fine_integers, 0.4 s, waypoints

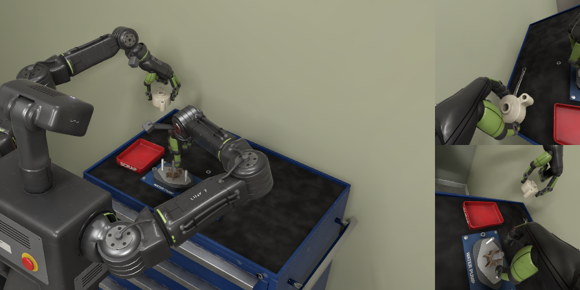R 514 -4 1058, -1 0 -100, 73 68 -1, 46, tips 15 16 124, 24 78 126, 6 77 125, -10 40 66, -22 39 59. L 668 168 1126, 0 -1 -100, -69 73 -1, 54, tips 15 -13 125, 24 -82 126, 6 -82 125, -10 -42 56, -22 -41 51. Base. Camera -595 -804 2111, 69 41 -59, 55 -84 6
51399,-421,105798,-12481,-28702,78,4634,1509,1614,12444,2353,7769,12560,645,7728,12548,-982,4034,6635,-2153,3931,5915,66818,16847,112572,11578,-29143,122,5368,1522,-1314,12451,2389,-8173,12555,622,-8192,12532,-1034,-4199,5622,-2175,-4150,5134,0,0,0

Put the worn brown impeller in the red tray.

51322,-442,100578,-12500,-28747,150,4629,1511,1573,12453,2358,7796,12556,648,7711,12545,-1069,4040,6595,-2130,3930,5913,66745,16819,112650,11578,-29140,131,3992,1639,-3518,12060,2271,-7045,12456,628,-7112,12323,-1055,-4225,5588,-2105,-4067,5210,-2,-7,-1
